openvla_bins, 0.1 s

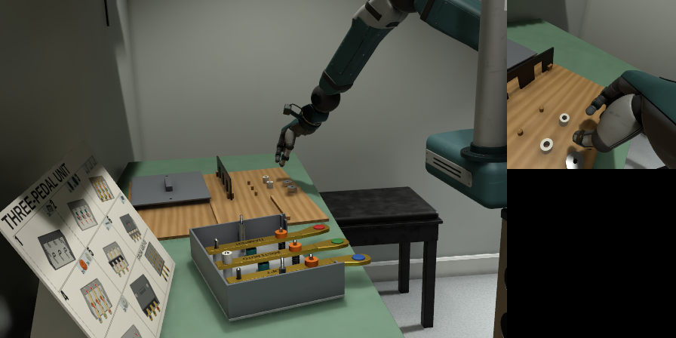R 76 -26 1604, -35 92 16, -22 -24 95, 17, tips 15 24 125, 16 69 125, 6 43 75. Base. Camera 1261, -4 -96 -27

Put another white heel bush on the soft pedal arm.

128 128 128 128 128 128 44 128 128 128 128 128 128 128 128 128 128 128 128
